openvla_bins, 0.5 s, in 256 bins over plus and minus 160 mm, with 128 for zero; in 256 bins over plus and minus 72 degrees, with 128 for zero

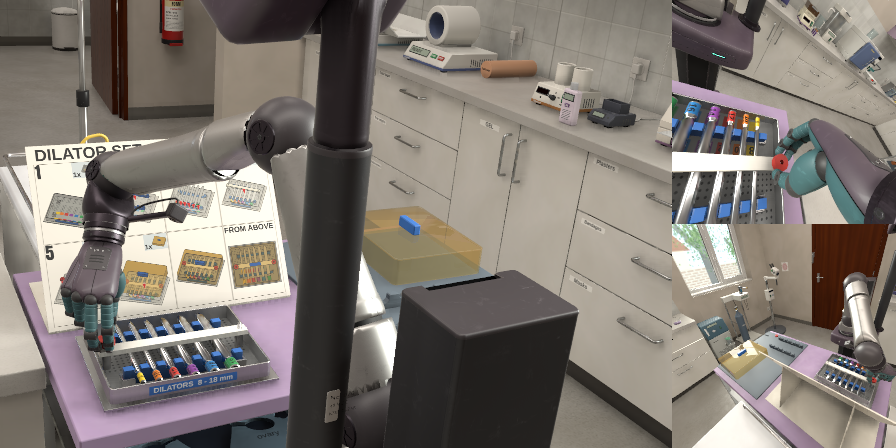R -335 165 1210, -8 92 37, -1 37 -93, 19, tips 15 29 124, 24 63 126, 6 63 126, -10 40 58, -21 40 53. Base. Camera 679, 8 -93 -36

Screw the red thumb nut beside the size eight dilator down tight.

129 129 128 120 222 166 9 128 128 128 128 128 128 128 128 128 128 128 128 128 129 127 128 128 128
